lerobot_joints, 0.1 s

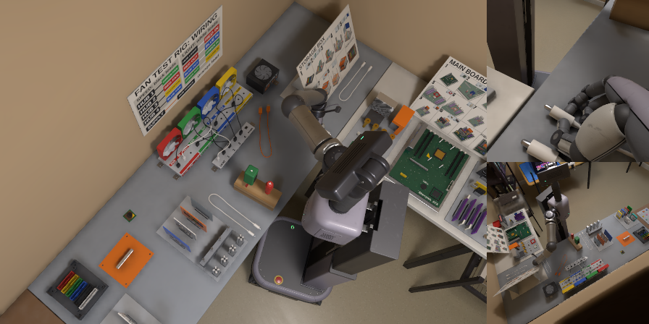R joints 80 40 -43 80 -123 80 16, 97 -441 800, -56 10 -82, 34 93 -12, 0, tips 15 31 89, 15 49 92, 6 38 53, -9 36 48. Torso joints 825. Base. Camera 286 414 2443, 7 -36 -93, -95 -29 5
{"j1.pos": 80.5, "j2.pos": 39.6, "j3.pos": -43.2, "j4.pos": 80.1, "j5.pos": -122.8, "j6.pos": 79.6, "j7.pos": 16.2, "grip.pos": 0, "thumb_x.pos": 14.7, "thumb_y.pos": 31.3, "thumb_z.pos": 89.5, "index_x.pos": 15.2, "index_y.pos": 49.1, "index_z.pos": 91.5, "middle_x.pos": 5.6, "middle_y.pos": 37.7, "middle_z.pos": 52.9, "ring_x.pos": -8.7, "ring_y.pos": 35.8, "ring_z.pos": 47.6, "t1.pos": 825.1, "forward.pos": 0.0, "left.pos": 0.0, "turn_left.pos": 0.0}

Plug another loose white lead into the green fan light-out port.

{"j1.pos": 83.6, "j2.pos": 39.6, "j3.pos": -45.1, "j4.pos": 82.8, "j5.pos": -121.9, "j6.pos": 79.6, "j7.pos": 14.9, "grip.pos": 0, "thumb_x.pos": 19.8, "thumb_y.pos": 59.0, "thumb_z.pos": 64.0, "index_x.pos": 23.3, "index_y.pos": 20.1, "index_z.pos": 62.6, "middle_x.pos": 5.6, "middle_y.pos": 37.9, "middle_z.pos": 52.7, "ring_x.pos": -8.7, "ring_y.pos": 36.1, "ring_z.pos": 47.4, "t1.pos": 825.0, "forward.pos": -0.2, "left.pos": 0.1, "turn_left.pos": 0.0}
